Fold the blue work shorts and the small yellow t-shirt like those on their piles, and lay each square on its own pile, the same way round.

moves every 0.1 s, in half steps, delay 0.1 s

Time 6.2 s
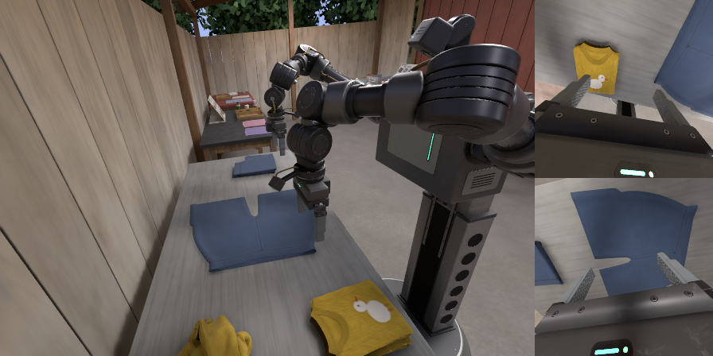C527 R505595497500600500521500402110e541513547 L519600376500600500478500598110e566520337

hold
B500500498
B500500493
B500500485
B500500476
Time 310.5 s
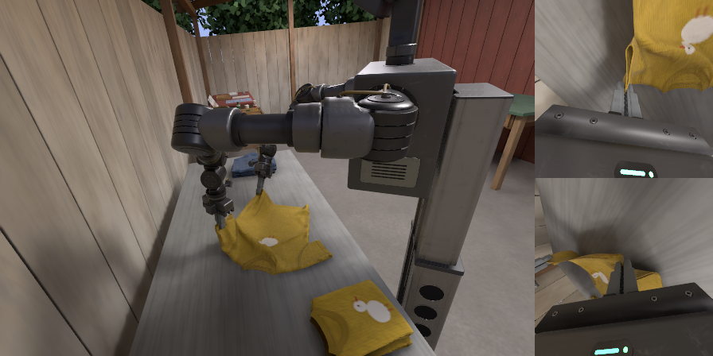C527 R477652508475579445533561572003e545554552 L445644438493600503581507441003e458537386

R481524509 L478524510
R481522509 L477524512500500500500
R481522509 L480524510500502500500e505534516
R481522509 L479524508500502500500e505538512
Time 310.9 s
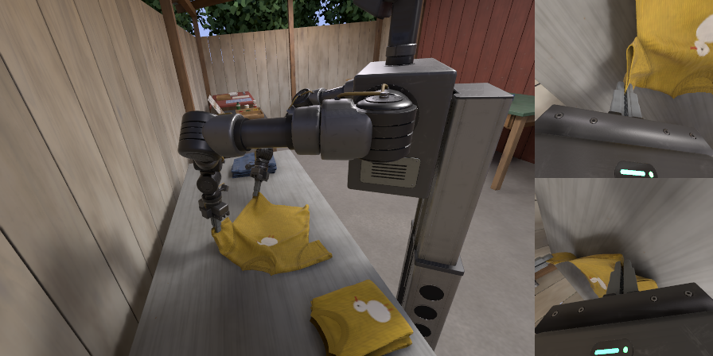C527 R473657510475579445533561572003e541558548 L440650440494600503580507441003e460542390

R481522509 L479526508e507532517
R481522509 L478526510500502500500
R481518509 L480526510
R485520508 L478524510500502500500
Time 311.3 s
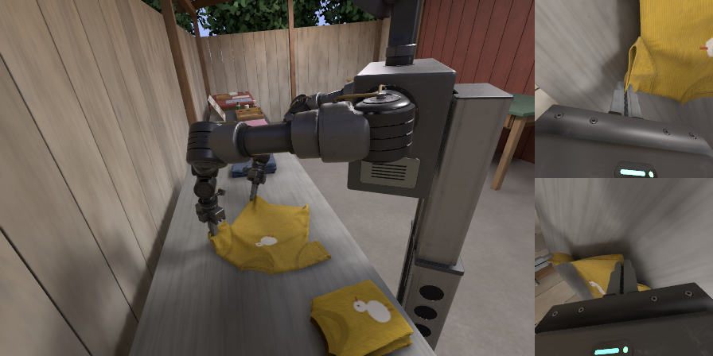C527 R468662512475579445533561572003e538564543 L435655442494600503579506440003e461549394

R485518508 L480524510e514540523
R485516508 L481524509
R488514505 L483524507498502499500
R490512505 L484518505
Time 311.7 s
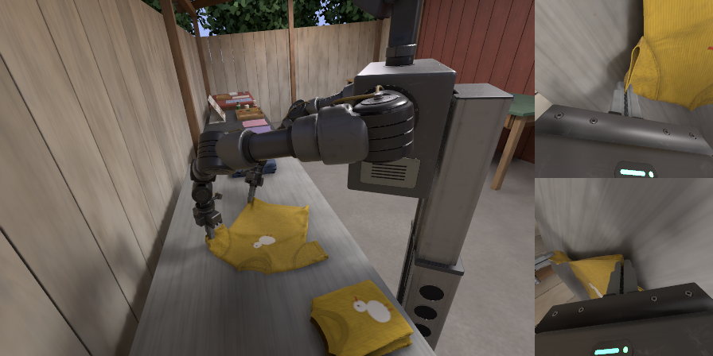C527 R465665514475579445533561572003e535568538 L431661444495600503579506439003e465556399

R491508503 L487516507
R492506504 L487516507
R493504502 L486514504500502500500
R496502501 L486514504
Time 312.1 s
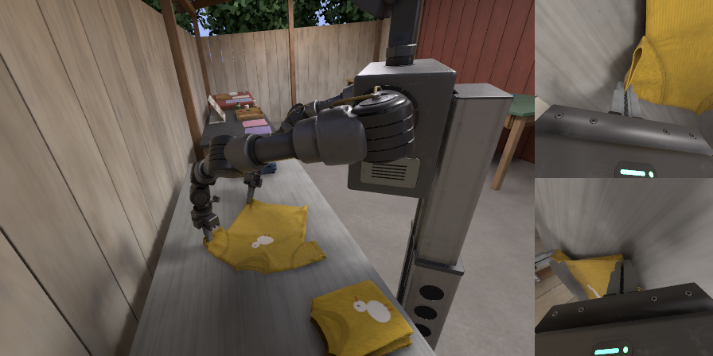C527 R463667515475580445533561572003e534572534 L428664445495600502579505438003e469562405

R496500501 L488516505
R497500503 L490514505
R497500501 L492510506500502500500
L492508504
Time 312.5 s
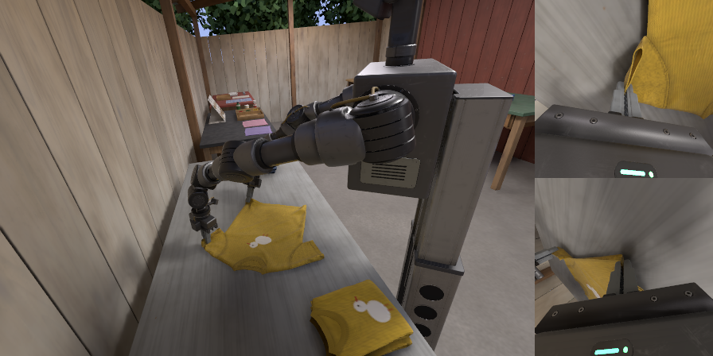C527 R462667515475580445533561572003e533573532 L425667446496600502578505438003e475568411

L493506502
hold
hold
hold
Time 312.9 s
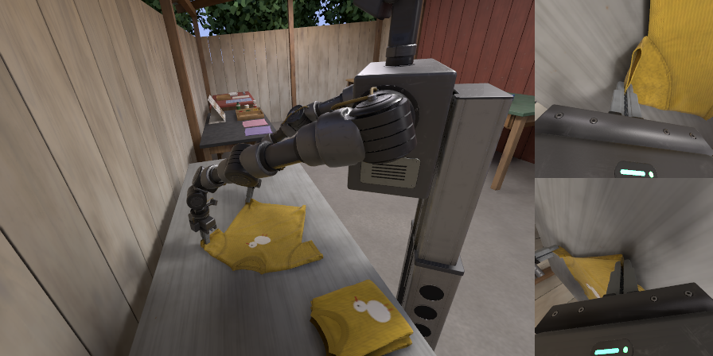C527 R462667515475580445533561572003e533573532 L424668447496600502578505437003e479572413

hold
R500498500500500500510 L500498500500502500512
R500498500500500500513 L500498500500502500527
R500496500 L500498500
R500494500500500500508 L502498501500500500524
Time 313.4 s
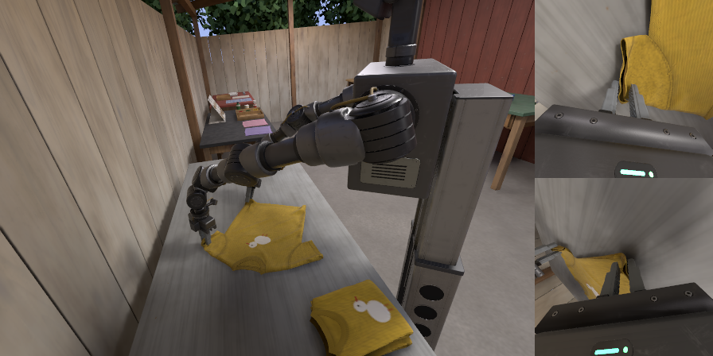C527 R462667515475580445533561573016e533573532 L424668447496600502577505437027e478572413

R500492500 L500496500
R499492502 L501494498500500500504
R502492507 L501490498
R503492511 L500486500500500500503
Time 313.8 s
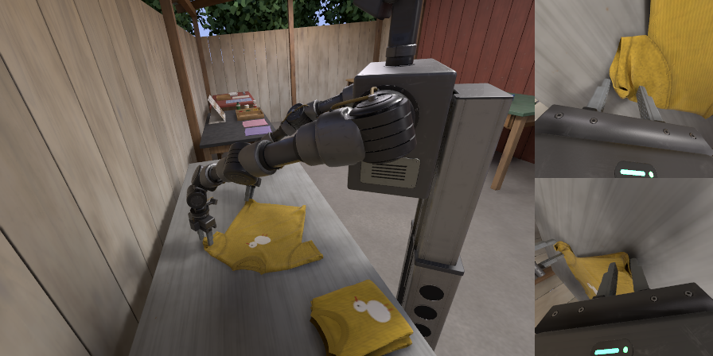C527 R462666515475580445533561573024e533571533 L425667447496600503577505437047e478571413

R507492519 L500480500
R509492526500500500503 L502472501500500500503
R512492529 L500468500
R512490529 L500466500500500500503
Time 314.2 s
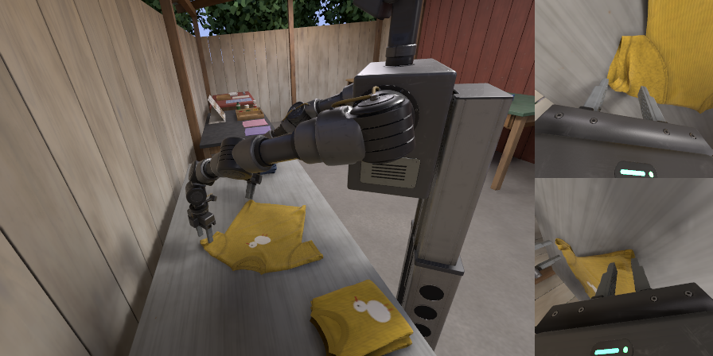C527 R464664520475580445533561572027e534570535 L424662447495600503577505437053e474566411

R516490524 L501468498
R515488517500502500505 L500468500
R517486512502512494500 L503472497498498499500
R517484505504524489504 L508472496499494497504
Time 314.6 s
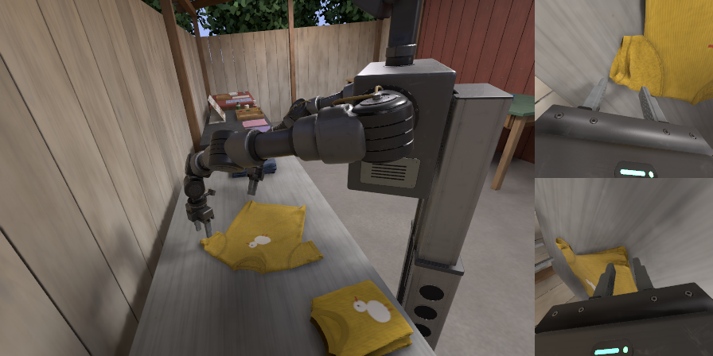C527 R467662524474580446534560572032e536568539 L424656447495600502577505437056e470559407

R519482500504530487500 L513472492
R523478495505532485504 L516470488500494500500
R526472491507532485500 L522470484500494500500
R526470489507532485504 L525470481501494498503
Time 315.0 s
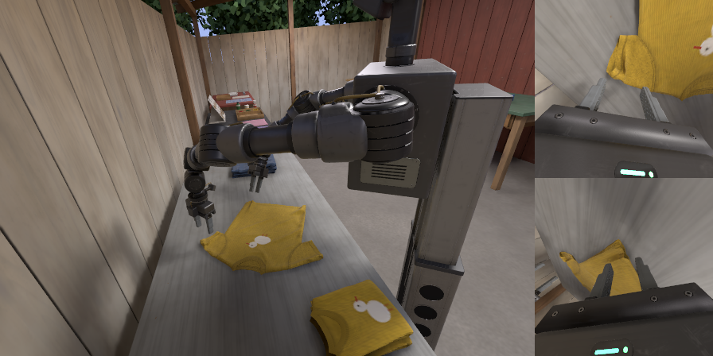C527 R471658524472584454555553564040e542560548 L427650445496600502580504440060e465553402

R530468486504530487500 L530468478
R532466485504530487504e519464525 L532468479499496497500
R533462483504530487500 L535468475499494497500
R533462481505532485504 L539470475501494498504
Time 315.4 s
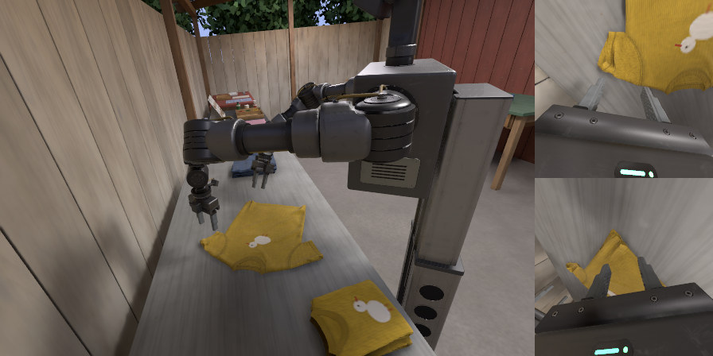C527 R477651521471589465574544551048e548553555 L433643440497600501582503443063e460546392

R536464480505532485500 L541470471501494498500
R534462477505530485504 L541470469499494497500
R534462477505530485500 L541470469499494497500
R534462477505530485504 L541472471501496498504
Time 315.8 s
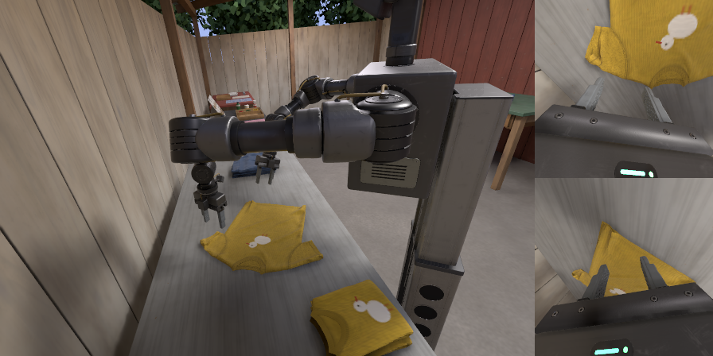C527 R485643517473593474588534534056e551546558 L442637434498600501585503447067e457541381

R534462477505530485500 L541474471498496499500
R533462477505532485504 L543474471499494497500
R531464476505532485500 L540476473499494497500
R530466478505532485504e478466485 L538476472499494497503e496480472
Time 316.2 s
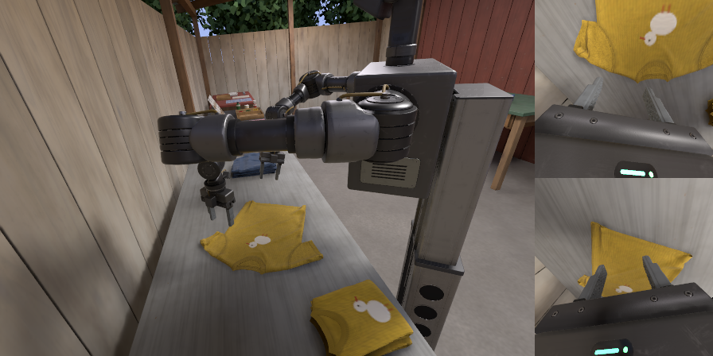C527 R492635512478596484596524513064e550540558 L451631428498600501587502450071e456538373

R529468482507530485500 L536478473e499478477
R528472484507530485504 L535480475501496498500e499476477
R524474483505532485500 L532484479501494498500e500480481
R520476483504532487504 L527486481498494499504
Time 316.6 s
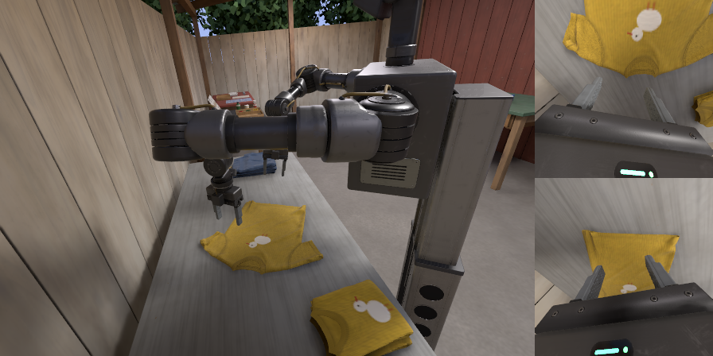C527 R498628508486599492599514492072e546534555 L458626423499600501588501453074e455534367

R521482488505532485500 L522488484498494499500
R518484491505530485504 L517488486499494497500e500482492
R512488495505530485500 L513494492
R508492496506528487500 L508496494501496498500
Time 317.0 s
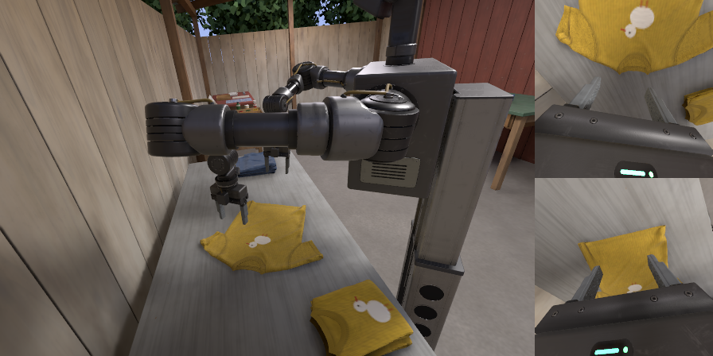C527 R502624506495600498595504469080e541530550 L463624419500600500590500457078e455530365

R505498497503518490500 L505498497
R501500498501508496500
hold
hold
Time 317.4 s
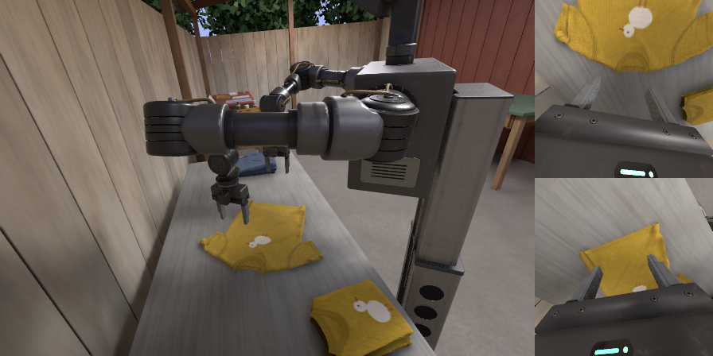C527 R502624505500600500591500458080e538529547 L463624419500600500591500458078e455530364

hold
hold
B500500502
B500500507
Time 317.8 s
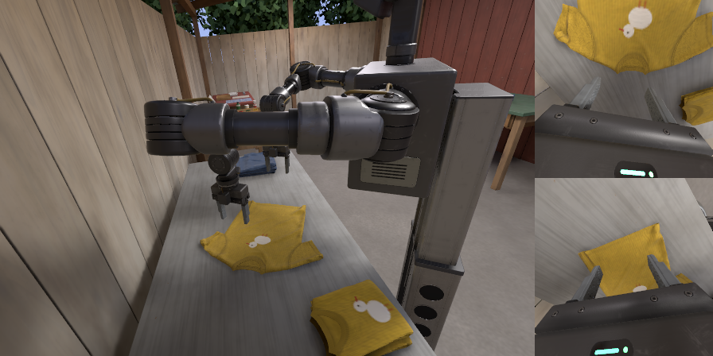C527 R502624506500600500591500458080e538529547 L464623419500600500591500458078e455530364

B499500516
B499500525
L499500496 B499500533
R499498496 B499500540
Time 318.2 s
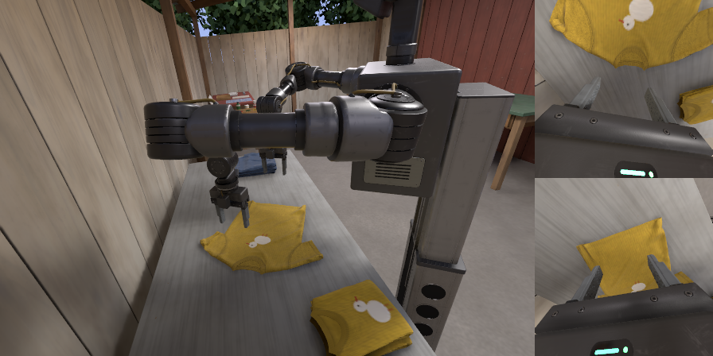C527 R498624501500600500593500463080e532529545 L464623412500600500593500463078e458530359

R499498497500498500500 B498500547
L501500498 B497500554
R501500498 B497500560
B497500566
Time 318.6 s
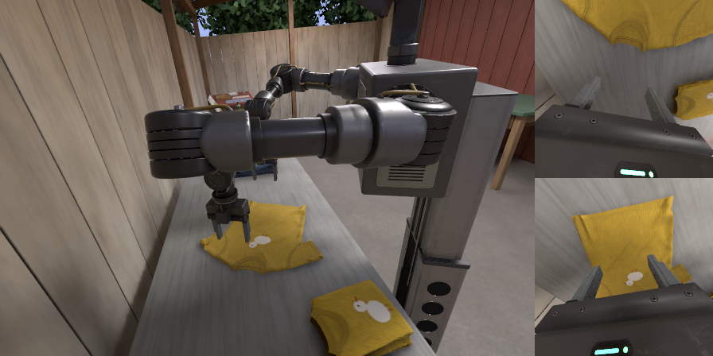C527 R487624485500600500598500478080e516529535 L466624393500600500597500477078e467530340

B497500570
L501500498 B497500575
B497500579
B497500582
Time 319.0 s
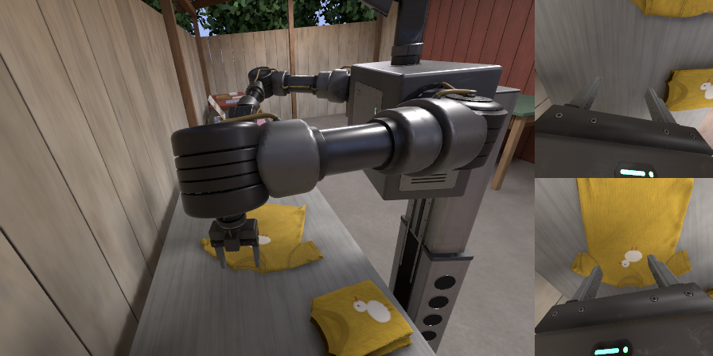C527 R475624461500600500600500499080e494529516 L474624366500600500600500498078e486530315

R501498498 B497500583
B496500584
B496500584
B496500584
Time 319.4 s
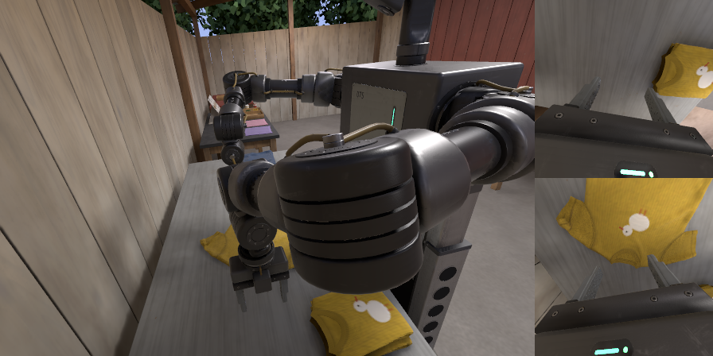C527 R468624429500600500597500524080e473529488 L491624337500600500597500523078e514530292

B497500582
B497500580
B497500578
B497500573
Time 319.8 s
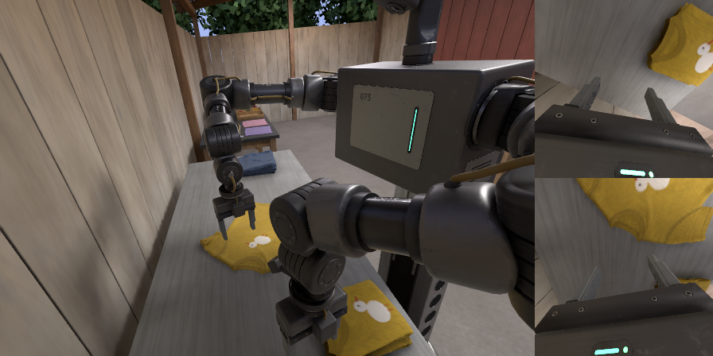C527 R469623398500600500588500547080e459529456 L514624315500600500589500546078e548530276

R501500503 B497500569
B497500563
B497500557
B498500550
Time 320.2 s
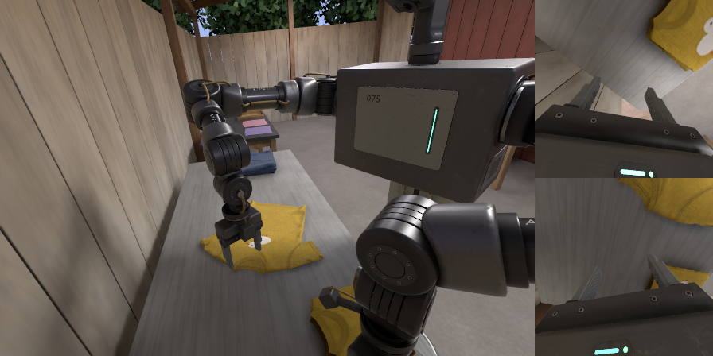C527 R476624374500600500577500564080e454529427 L536624301500600500578500563078e578530269

L497500501 B498500544
R497500501 L497500501 B498500537
B499500528
R499500504 B499500520
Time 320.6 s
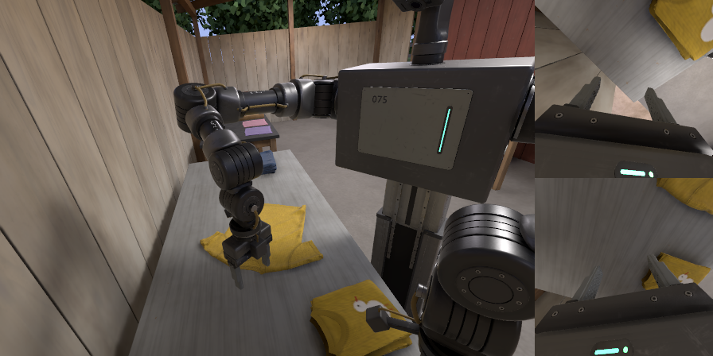C527 R482624359500600500569500573080e454529408 L551624294500600500569500572078e598530268

B499500512
R499500504 L497500501 B498500505
B488500500
B472500499
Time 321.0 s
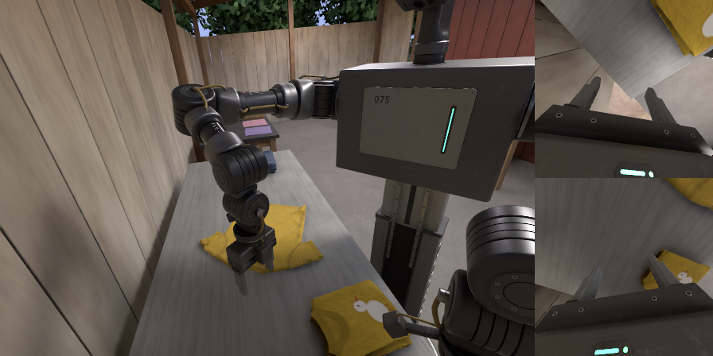C527 R484624357500600500566500575080e455529403 L555624293500600500567500574078e605530269

B460500500
B458500501
L511492512 B465500501
B480500501
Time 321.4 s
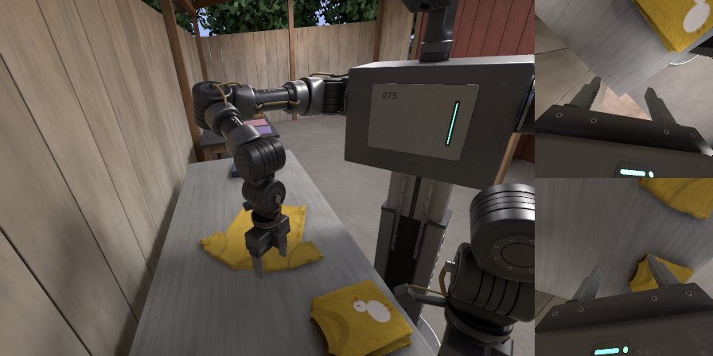C527 R495623370500600500567500575080e464529414 L566623306500600500567500574078e614530279

L490506491501500498500 B494500498
B501500490
B502500480
R501498504500502500500 L501498504 B500500470
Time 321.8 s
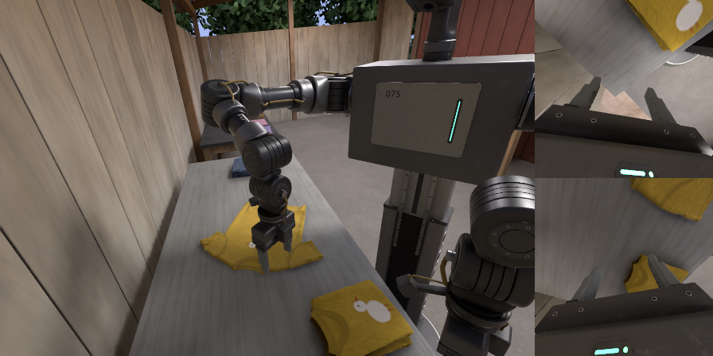C527 R496624372500600500568499574080e468529419 L565624307501600501568499573078e616530283

R506492514 L507492513 B499500461
B498500454
B498500447
L493504496 B498500440
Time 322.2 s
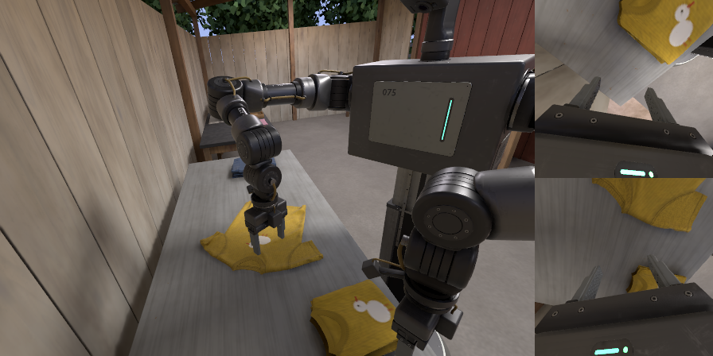C527 R491623389500600500577500564080e468529435 L553623316500600500577500564078e600530284

B498500434
B498500429
B498500425
R503498505 B498500420
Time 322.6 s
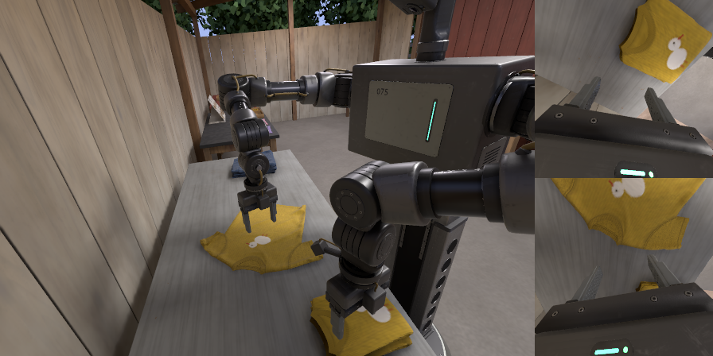C527 R485624413500600500588500548080e472529463 L531624330501600500588499548078e573530290

B497500419
B497500417
B497500416
B498500417
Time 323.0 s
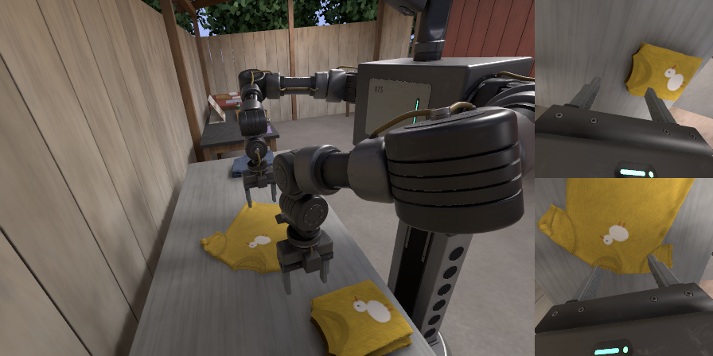C527 R486624445500600500597500525080e485529496 L510624354501600500597499525078e542530304

R503498503 L501498503 B498500419
B498500421
B497500425
B498500430
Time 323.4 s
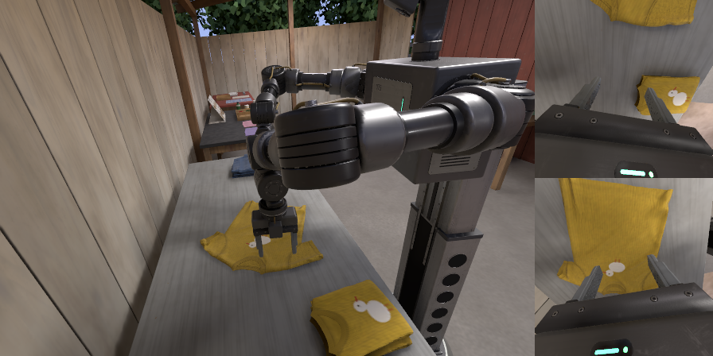C527 R495624476500600500600500501080e506529526 L496624381500600500600500501078e515530325

B498500435
R501498498 B498500443
R499500497 L501500498 B498500450
L501500496 B499500457
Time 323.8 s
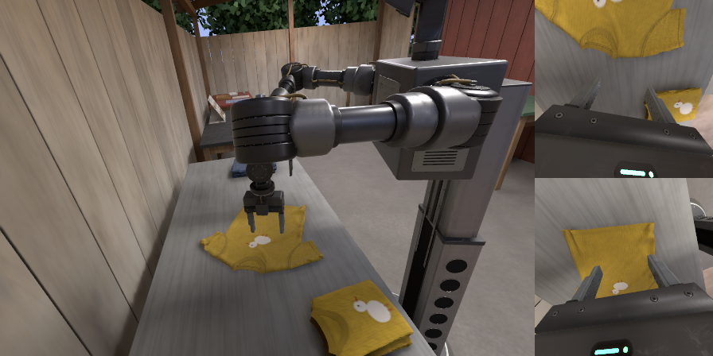C527 R506623498500600500599500483080e528529545 L490623404500600500598500483078e497530347

B499500466
B499500474
B499500483
R499498497 L501500496 B500500493
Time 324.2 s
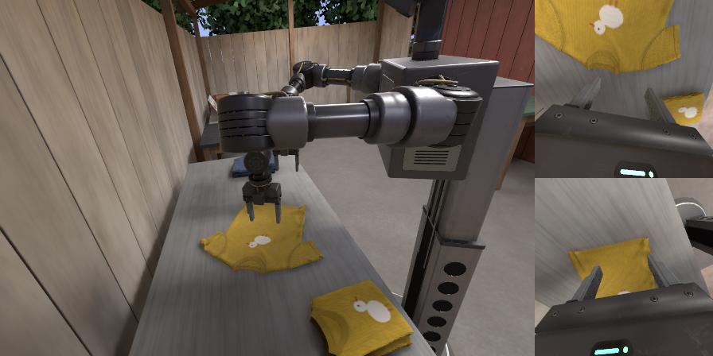C527 R514624508500600500596500473080e541529554 L489624416500600500596500473078e489530360

hold
hold
hold
hold
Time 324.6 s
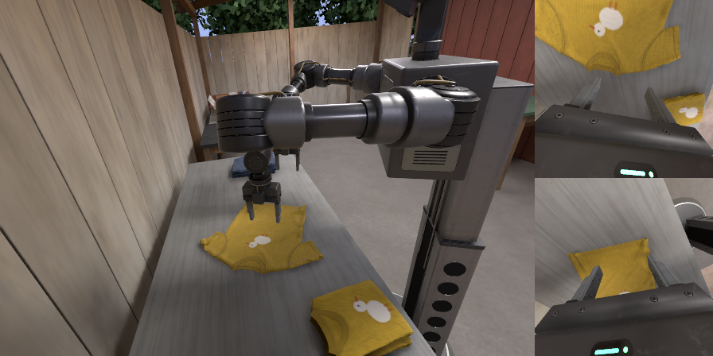C527 R514623508500600500596500473080e543529555 L488624416500600500596500473078e489530361

R502500501
hold
hold
hold
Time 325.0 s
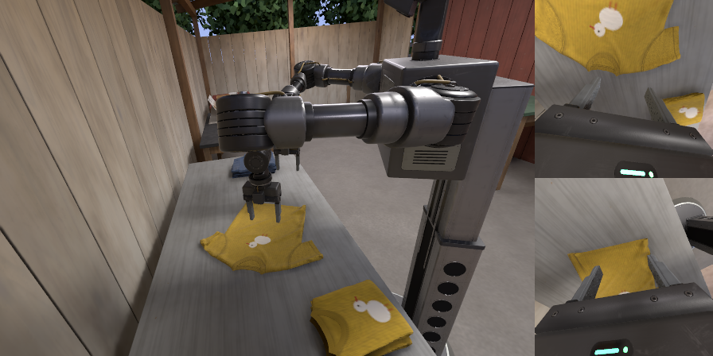C527 R514623508500600500596500473080e542529555 L489624417500600500596500473078e489530361

R501506498 L502506501
R501514498 L504514501500500500503
R502524494 L503524503
R500534492 L505536504
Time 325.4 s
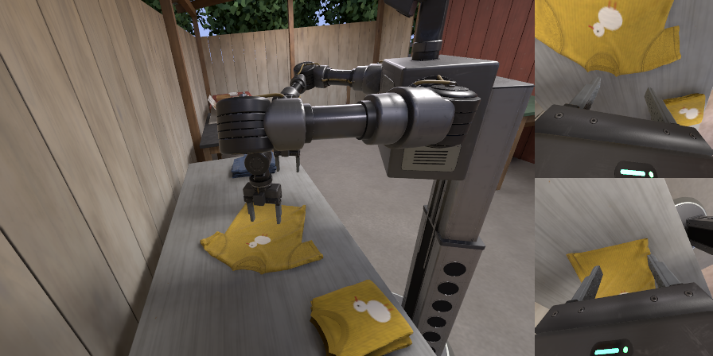C527 R514625508500600500596500473080e542530554 L489626417500600500596500473079e489531362

R501546490 L507546504
R502554486500498500503 L509554505500498500500
R502562486 L510560507
R504566487 L510566507
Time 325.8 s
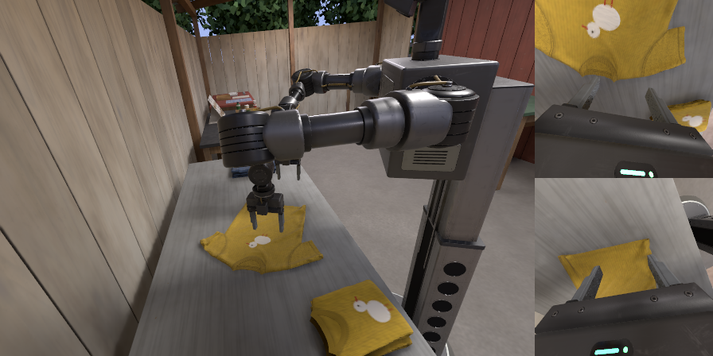C527 R514636505500600500596500474080e540537552 L491636418500600499596499473081e488538364

R505568485 L510568507
R504570482e490548478 L512570508e504548520
R503570484e493546477 L512570508e504546520
R503568484 L510568507
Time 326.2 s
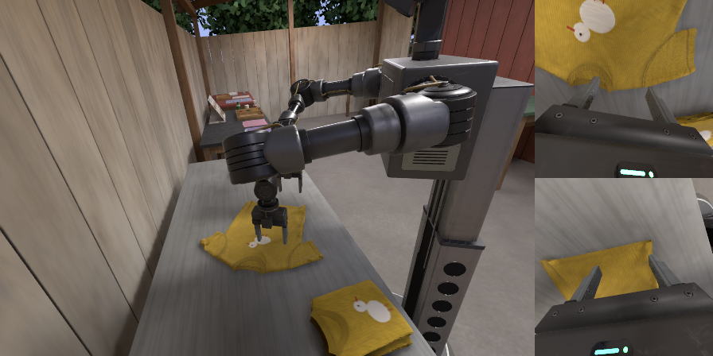C527 R515650502500600500596500474083e538548548 L493651420501600499596499473081e489549367

R504564487 L511564506
R504556487 L508556507502498501503
R503548490 L509548505
R501542490500498500500 L507540504
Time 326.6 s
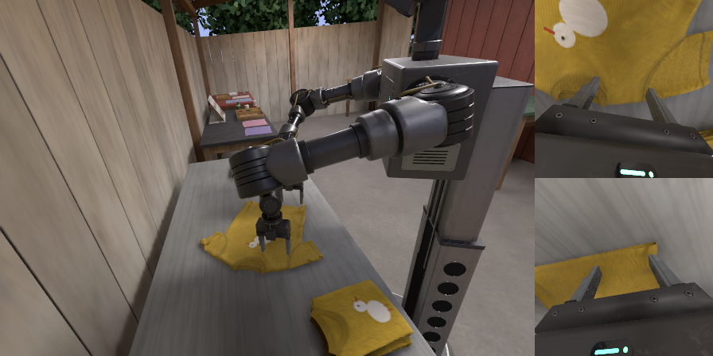C527 R516664499500600500596500474083e538558544 L495664421501600500597499474084e490558370

R500528492 L505528504
R502518494 L503518503
R501508498499500502500 L502508501
hold
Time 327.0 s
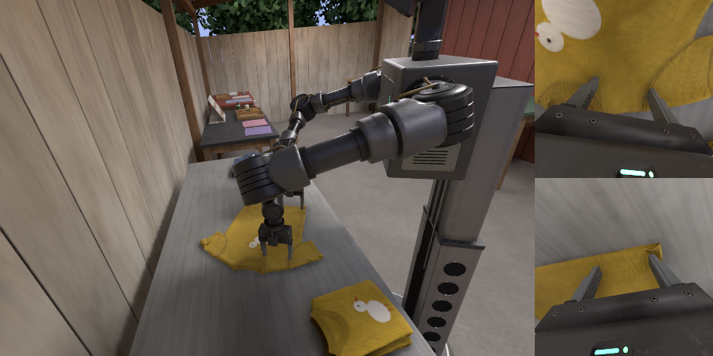C527 R516669497500600500597500474083e537563541 L496669421501600500597500474084e492564372

hold
hold
L500500500
R500502500 L500502500
R500504500 L500504500
